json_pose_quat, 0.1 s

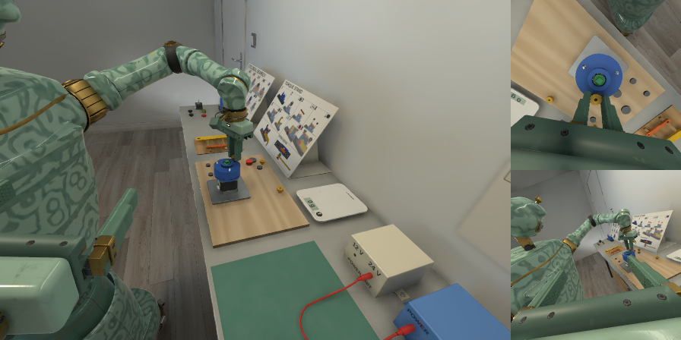R 394 -153 1156, -20 98 -7, 97 19 -13, 110. L 495 309 957, 0 0 -100, -77 64 0, 20. Camera 599 -321 1322, -5 83 -55, 100 9 5
{"right": {"position": [0.394, -0.153, 1.156], "rotation": [0.552, -0.500, -0.536, -0.397], "gripper": 0.110}, "left": {"position": [0.495, 0.309, 0.957], "rotation": [0.001, 0.423, -0.906, 0.000], "gripper": 0.020}}

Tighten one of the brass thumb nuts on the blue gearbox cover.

{"left": {"position": [0.496, 0.309, 0.958], "rotation": [0.000, 0.422, -0.906, 0.000], "gripper": 0.009}}
